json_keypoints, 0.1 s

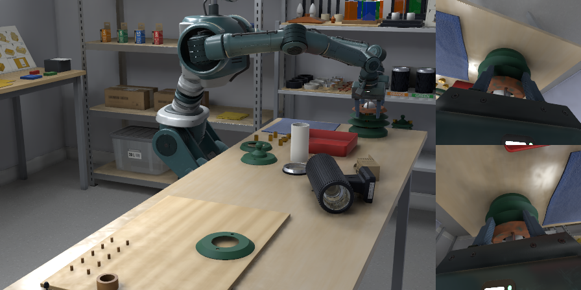R 605 8 842, 3 32 -95, -100 9 0, 61. L 618 136 842, -3 -33 -94, 99 -10 1, 60. Base. Camera 604 -2175 1311, -24 93 -27, 97 25 -1
{"right": {"points": [601.4, -31.0, 955.4, 645.3, 4.2, 842.0, 564.8, 11.5, 841.9]}, "left": {"points": [621.8, 175.9, 955.4, 658.3, 132.2, 842.4, 578.7, 140.3, 841.9]}, "base": [0.0, 0.0, 0.000]}

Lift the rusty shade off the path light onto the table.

{"right": {"points": [601.2, -27.0, 967.9, 645.4, 9.2, 855.0, 565.3, 16.9, 854.8]}, "left": {"points": [621.4, 170.6, 967.9, 657.1, 125.5, 855.3, 577.9, 134.0, 854.9]}, "base": [-0.1, 0.0, 0.000]}
